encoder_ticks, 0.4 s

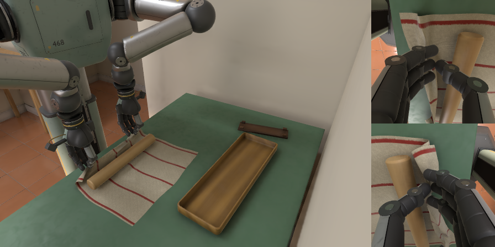R joints 93 29 -121 137 -67 -20 4, 301 -137 61, 1 0 -100, -99 -16 -1, 0, tips 0 -13 145, 23 -4 145, 0 4 148, -23 -4 145. L joints 89 14 -117 137 -72 -21 40, 261 78 60, 1 0 -100, 99 17 1, 0, tips 0 12 144, 23 -2 146, 0 -4 147, -23 -2 146. Torso joints 816. Camera 966 -351 601, -59 60 -54, 73 69 -3
3107,2378,673,3612,1283,1820,2098,0,0,-13,145,23,-4,145,0,4,148,-23,-4,145,3058,2209,721,3612,1225,1811,2503,0,0,12,144,23,-2,146,0,-4,147,-23,-2,146,816

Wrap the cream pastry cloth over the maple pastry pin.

3108,2378,674,3612,1283,1821,2099,0,0,-5,141,23,-4,145,0,-4,144,-23,-4,145,3079,2180,688,3631,1256,1801,2542,27,0,23,145,23,-22,147,0,-21,147,-23,-21,146,815
